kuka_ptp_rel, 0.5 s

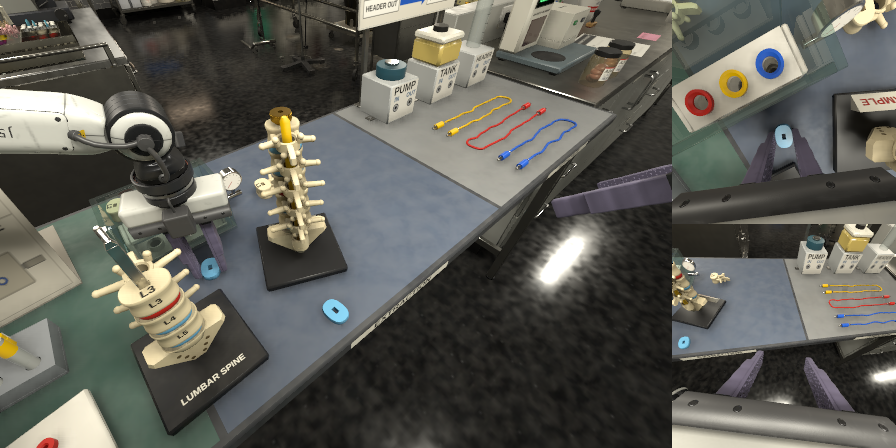R joints 70 82 -50 124 -90 71 14, 472 -292 183, 55 29 -78, 48 -88 1, 75. L joints 112 50 -123 108 -81 71 79, 439 252 15, 0 0 -100, 44 -90 0, 30. Torso joints 372. Base. Head 5 46. Camera 150 7 442, 69 6 -72, 9 -100 0

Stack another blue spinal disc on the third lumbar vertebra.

R: PTP_REL {A1 0.01, A2 0.04, A3 0.02, A4 0.08, A5 0.01, A6 0.00, A7 0.04}
L: PTP_REL {A1 3.35, A2 2.12, A3 1.99, A4 1.02, A5 2.72, A6 3.95, A7 -3.23}
L: GRIP(0.0)
